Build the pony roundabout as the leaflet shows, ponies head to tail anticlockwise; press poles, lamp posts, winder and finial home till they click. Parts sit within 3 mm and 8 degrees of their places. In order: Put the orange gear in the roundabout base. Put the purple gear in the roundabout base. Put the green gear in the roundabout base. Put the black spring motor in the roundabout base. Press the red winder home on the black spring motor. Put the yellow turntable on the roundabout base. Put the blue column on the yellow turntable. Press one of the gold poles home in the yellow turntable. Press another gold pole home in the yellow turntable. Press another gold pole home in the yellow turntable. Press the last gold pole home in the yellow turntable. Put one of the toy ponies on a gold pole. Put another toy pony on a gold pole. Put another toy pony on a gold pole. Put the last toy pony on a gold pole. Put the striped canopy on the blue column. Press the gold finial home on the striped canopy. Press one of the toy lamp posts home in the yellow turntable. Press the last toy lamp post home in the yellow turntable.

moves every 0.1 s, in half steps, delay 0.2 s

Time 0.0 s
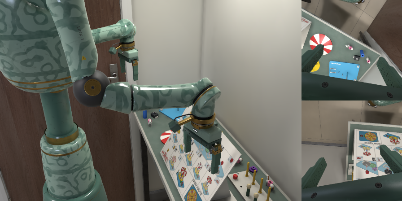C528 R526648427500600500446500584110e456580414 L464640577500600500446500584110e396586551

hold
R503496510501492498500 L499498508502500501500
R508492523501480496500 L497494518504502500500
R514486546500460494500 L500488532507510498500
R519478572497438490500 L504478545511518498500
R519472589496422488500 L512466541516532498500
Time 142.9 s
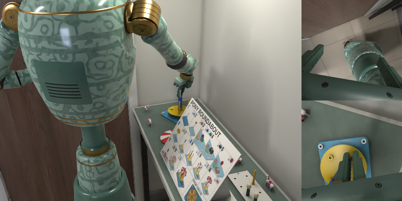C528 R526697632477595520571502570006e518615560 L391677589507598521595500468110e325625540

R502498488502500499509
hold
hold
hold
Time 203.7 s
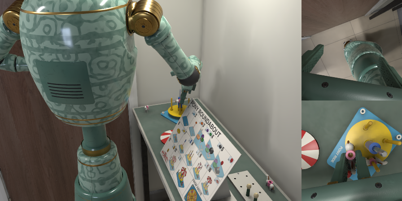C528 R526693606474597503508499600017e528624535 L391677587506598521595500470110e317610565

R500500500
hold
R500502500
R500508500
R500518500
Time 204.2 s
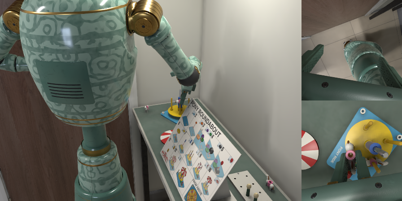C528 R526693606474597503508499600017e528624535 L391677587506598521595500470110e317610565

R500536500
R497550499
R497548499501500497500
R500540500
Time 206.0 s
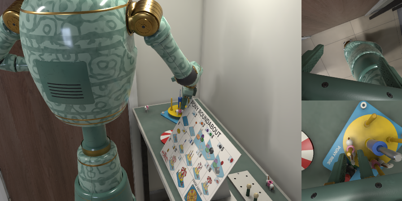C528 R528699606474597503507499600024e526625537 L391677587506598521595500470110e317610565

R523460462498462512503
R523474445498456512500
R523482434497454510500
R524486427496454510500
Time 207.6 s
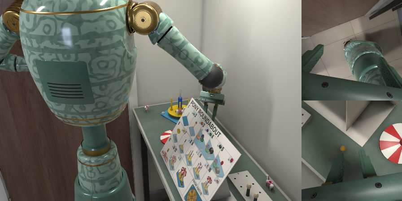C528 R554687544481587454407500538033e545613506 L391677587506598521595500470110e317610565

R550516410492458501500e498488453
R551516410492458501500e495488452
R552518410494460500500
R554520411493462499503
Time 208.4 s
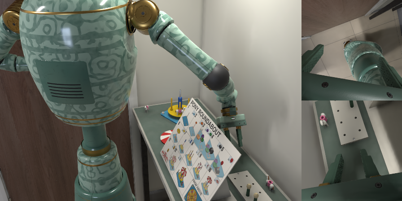C528 R576696504512581442402499478036e546606486 L391677587506598521595500470110e317610565

R565528417497466499500
R563526427499470498500
R556524436499476498500
R539518458499484498500
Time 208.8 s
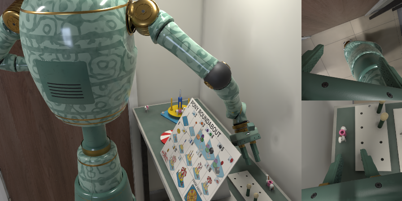C528 R591702485527579446411499454036e546602481 L391677587506598521595500470110e317610565

R519510479502490499500
R508504492502496499500
hold
R498500501
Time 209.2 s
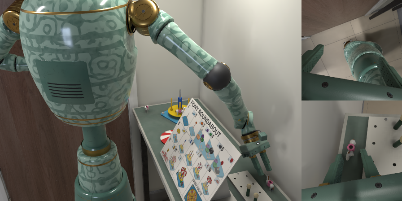C528 R598705477534579449417499444036e545603480 L391677587506598521595500470110e317610565

hold
R500500500
R503506497
R505514491500500500504
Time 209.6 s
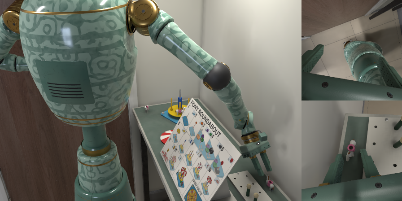C528 R598705477534579449417500444036e545603480 L391677587506598521595500470110e317610565

R511526485
R515534479
R513534479499500498500
R510528483
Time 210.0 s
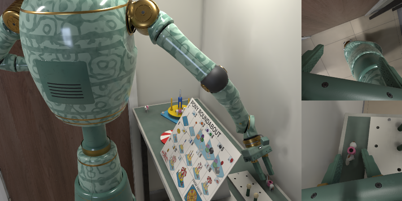C528 R600710474534579449417500444040e544606483 L391677587506598521595500470110e317610565

R508516488
R504508494500500500500
hold
hold
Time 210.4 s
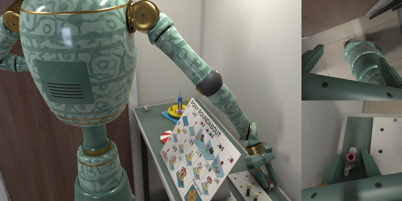C528 R602715471534579449417500444040e541613490 L391677587506598521595500470110e317610565

R500500500500500500468
hold
hold
hold
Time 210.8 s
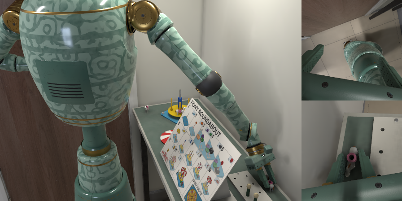C528 R602715471534579449417500444017e541614491 L391677587506598521595500470110e317610565

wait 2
R499492498
R500484500
R499470503
R496458506
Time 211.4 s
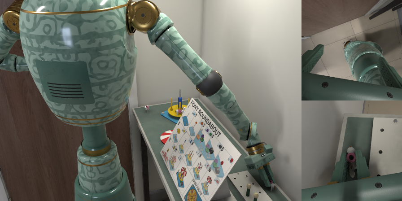C528 R602714471534579449417500444017e541613490 L391677587506598521595500470110e317610565

R487460521497500499500
R478466535
R473468546497498497500
R468466554495498498500
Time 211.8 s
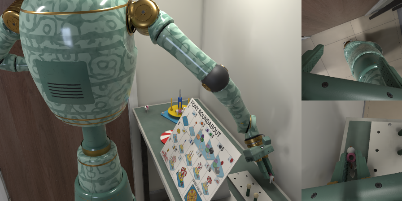C528 R600706474535578448417500444017e544605482 L391677587506598521595500470110e317610565

R461460568495498498500
R457456578495496498500
R456452587494494496500
R454450594497494497500
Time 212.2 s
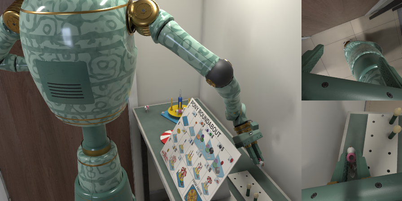C528 R592698488538576447418500442017e547600479 L391677587506598521595500470110e317610565

R456448598497492499500
R460448598498488501500
R465446599501484502500
R470446601503482503500e504512526
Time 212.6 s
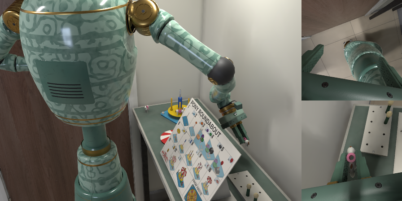C528 R583687508542574447422500437017e549599482 L391677587506598521595500470110e317610565

R472448600504476505500e504510526
R473450598505470507500e509504527
R469454593506464508500e510500524
R463458584506460508500e507500521
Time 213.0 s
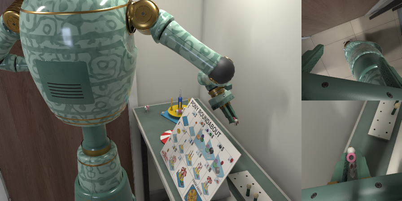C528 R576675530548576457434500425017e550601488 L391677587506598521595500470110e317610565

R454464577504456505500
R445472570502456504500
R437478563501456502500
R431482559501454497500
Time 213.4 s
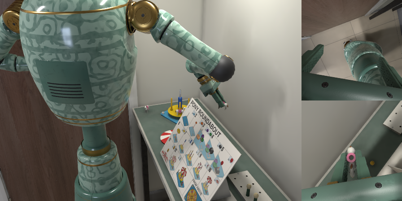C528 R567666548555580476460500408017e552602493 L391677587506598521595500470110e317610565

R428488558500454496500
R429494558500456496500
R430498557501454497500
R432500556501452497500
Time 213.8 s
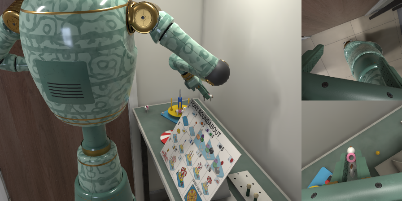C528 R552663562562579496494500400017e549607498 L391677587506598521595500470110e317610565

R437504556501452497500
R440510559501454497500
R445514561501452497500
R450516562502450499500
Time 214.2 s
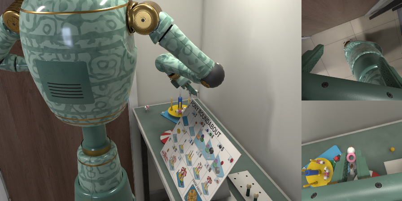C528 R537663575561577519529500404017e546612505 L391677587506598521595500470110e317610565

R454520562501450502500
R459522564501452502500
R466526564501452502500
R468528565499450503500
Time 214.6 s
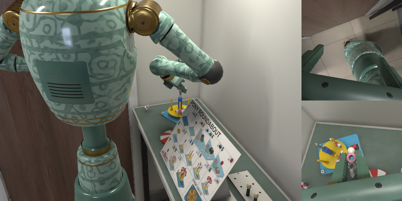C528 R526667589551576540562500421017e546613513 L391677587506598521595500470110e317610565

R472530563499450503500
R476532564499452503500
R478534563497452503500
R480536562497452503500
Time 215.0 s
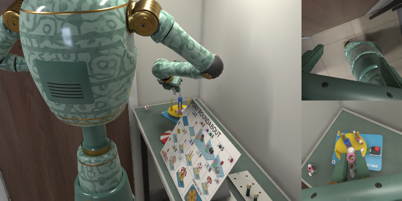C528 R519673603533576556586500449017e548610520 L391677587506598521595500470110e317610565

R483540559496454502500
R487540553496460502500
R493540535499472503500
R499538518499484503500
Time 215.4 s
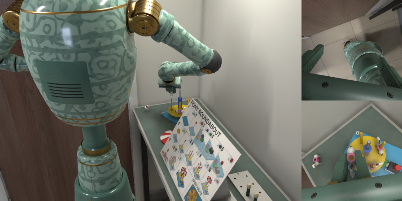C528 R515681617511578561598499483017e548608529 L391677587506598521595500470110e317610565

R500528506
R502516499
R502506499
hold
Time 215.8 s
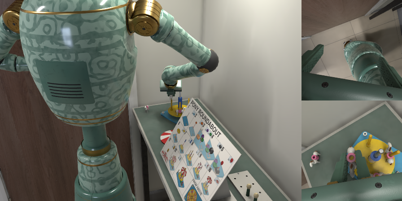C528 R514689621504579562600500493017e546609534 L391677587506598521595500470110e317610565

hold
hold
R502502499500498500500
R501504497
R499506498500496500500
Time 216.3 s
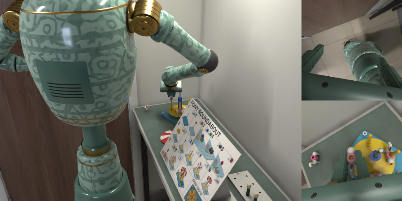C528 R514689621504579562600501493017e546609534 L391677587506598521595500470110e317610565

R499508498
R500508500
R500508500
R499508498
